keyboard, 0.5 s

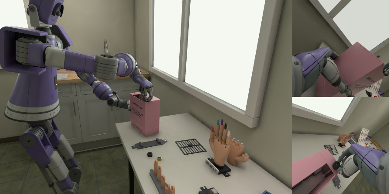R 1 371 1029, 0 100 -1, 82 -1 -58, 6, tips 11 38 122, 23 64 125, 6 54 121, -10 43 56. L -50 493 1192, 48 9 -87, -88 0 -48, 96, tips 16 15 122, 21 -105 125, 4 -98 126, -13 -98 122. Base. Camera 607, 0 33 94, 100 0 0

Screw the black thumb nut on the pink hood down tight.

R> d5 f1 w2 q2 z7 thumb -12 -11 2 index 2 14 3 middle 0 6 2 L> x10 thumb -1 -1 0 index 0 -2 0 ring 1 1 0
